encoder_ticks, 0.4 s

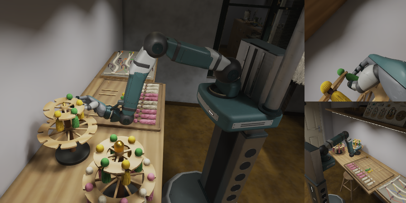R joints 4 66 101 -98 91, 715 -7 205, 78 55 29, 52 -83 20, 9, tips 15 30 124, 16 64 125, 6 45 63. Torso joints 708. Base. Camera 568 741 658, -20 -83 -51, -98 20 6
2089,2799,3197,935,3083,9,15,30,124,16,64,125,6,45,63,708,0,0,2048

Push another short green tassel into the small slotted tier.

2073,2776,3242,941,3100,0,16,39,122,17,54,122,6,45,63,708,0,0,2048
